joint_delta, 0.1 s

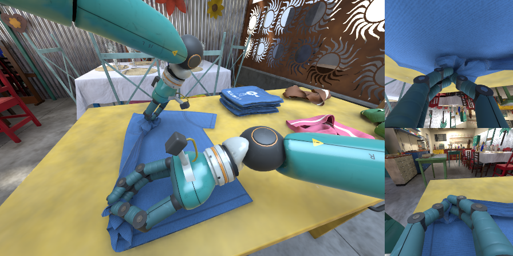R joints 43 34 -64 100 -63 37 -169, 294 109 847, -23 93 -27, 97 24 1, 0, tips 0 -7 145, 12 5 147, -12 8 146. L joints 90 15 -95 47 -110 90 -143, 583 144 840, 15 57 -81, -96 28 3, 0, tips 0 10 145, 12 0 146, -12 -2 145. Torso joints 484. Base. Head 0 35. Camera 196 0 1057, 82 0 -57, 0 -100 0

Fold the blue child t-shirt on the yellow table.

R492497511499489510505500t500524485i500479489m500482491 L499498496502495496504500t500476486i500519489m500517491 B500500500
